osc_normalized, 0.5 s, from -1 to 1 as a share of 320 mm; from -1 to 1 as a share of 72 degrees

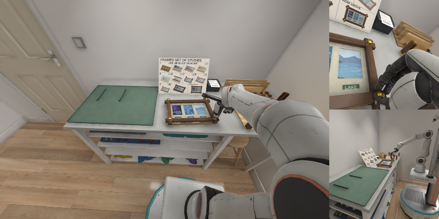R 541 -93 74, 0 0 -100, 91 -42 0, 11, tips 21 48 176, 34 80 178, 9 83 178, -15 61 80, -31 59 72. Base. Camera 21 168 609, 70 10 -71, 15 -99 0

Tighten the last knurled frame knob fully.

[0.001, 0.000, 0.001, 0.000, -0.001, -0.387, 1.00, 0.000, -0.002, 0.002, 0.000, 0.000, 0.000, 0.000, 0.000, 0.000, 0.000, 0.000, 0.000, 0.000, 0.000, 0.000, 0.000, 0.000, 0.000]
